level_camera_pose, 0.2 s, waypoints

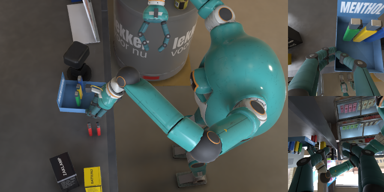R 100 969 790, -2 63 -78, 100 -3 -4, 32, tips 0 -25 145, 12 24 147, -12 24 147. L -111 1052 571, -52 86 0, 4 3 100, 0, tips 0 7 145, 12 -7 146, -12 -7 146. Camera 1163, 6 86 51, 100 -7 0
R525742448498563422600497496032t500500500i500500500m500500500 L472763393448586500504503600000t500500500i500500500m500500500

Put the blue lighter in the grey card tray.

R525742448499562422600497496032 L455764391450587500504503600000t500477486i500519490m500520489
